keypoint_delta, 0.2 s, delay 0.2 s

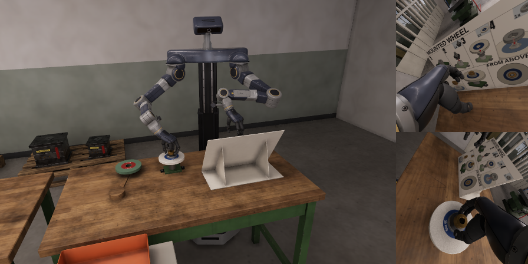R -178 661 1326, -1 100 0, 98 1 -18, 41, tips 14 18 124, 24 75 125, 6 75 125, -10 39 63, -22 39 58. L 193 581 1387, 0 100 0, -62 0 79, 66, tips 15 -6 124, 24 -87 125, 6 -87 125, -9 -40 66, -21 -39 59. Base. Camera 782, -1 38 93, 100 3 0

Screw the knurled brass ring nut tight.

R501499500519500450484499546t501503500i500497500m500496500r500501503l500500501 L500500500497500503503500496t500500500i500500500m500500500r500500500l500500499 B500500500
